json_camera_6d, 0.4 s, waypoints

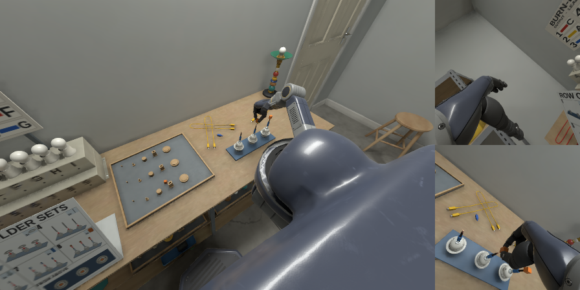R 211 -136 806, -2 63 78, -55 -66 52, 0, tips 15 35 124, 17 55 125, 7 45 63, -10 43 56, -22 42 50. L -585 306 166, -75 59 31, 64 52 57, 96, tips 15 12 123, 21 -106 124, 4 -106 125, -13 -107 122, -28 -104 102. Base. Head -43 49. Camera 718, 0 -65 -76
{"right": {"position": [0.211, -0.136, 0.806], "rotation": [-0.837, 0.414, -0.357, -0.546, -0.660, 0.516], "gripper": 0.000, "thumb": [0.015, 0.035, 0.124], "index": [0.017, 0.055, 0.125], "middle": [0.007, 0.045, 0.063], "ring": [-0.010, 0.043, 0.056], "little": [-0.022, 0.042, 0.050]}, "left": {"position": [-0.585, 0.306, 0.166], "rotation": [-0.169, -0.625, 0.762, 0.643, 0.517, 0.566], "gripper": 0.096, "thumb": [0.015, 0.012, 0.123], "index": [0.021, -0.106, 0.124], "middle": [0.004, -0.106, 0.125], "ring": [-0.013, -0.107, 0.122], "little": [-0.028, -0.104, 0.102]}, "base": [0.000, 0.000, 0.000], "head": [-0.751, 0.857]}

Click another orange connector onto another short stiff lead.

{"right": {"position": [0.209, -0.126, 0.812], "rotation": [-0.866, 0.377, -0.328, -0.499, -0.678, 0.540], "gripper": 0.000, "thumb": [0.020, 0.065, 0.111], "index": [0.022, 0.028, 0.110], "middle": [0.007, 0.045, 0.063], "ring": [-0.010, 0.044, 0.056], "little": [-0.021, 0.040, 0.052]}, "left": {"position": [-0.586, 0.306, 0.166], "rotation": [-0.169, -0.626, 0.762, 0.644, 0.515, 0.566], "gripper": 0.096, "thumb": [0.015, 0.012, 0.123], "index": [0.021, -0.106, 0.124], "middle": [0.004, -0.106, 0.125], "ring": [-0.013, -0.107, 0.122], "little": [-0.028, -0.104, 0.102]}, "base": [0.000, 0.000, -0.001], "head": [-0.752, 0.857]}
